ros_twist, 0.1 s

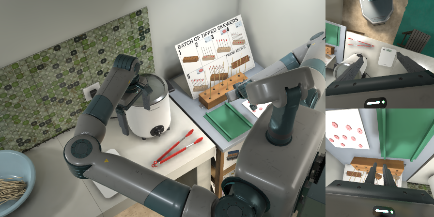R 441 -599 85, 46 -43 -78, 60 80 -9, 23. L 577 -38 411, 0 0 -100, 0 100 0, 128. Base. Camera -92 690 1518, 41 -54 -74, -85 -53 -8

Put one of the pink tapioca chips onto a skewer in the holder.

right_twist: {linear: {x: -0.093, y: -0.095, z: -0.055}, angular: {x: 0.52, y: 0.70, z: 0.23}}
right_gripper: {position: 0.023}
left_twist: {linear: {x: 0.004, y: 0.003, z: -0.002}, angular: {x: 0.00, y: 0.00, z: 0.00}}
left_gripper: {position: 0.128}
cmd_vel: {linear: {x: 0.000, y: 0.000}, angular: {z: 0.00}}
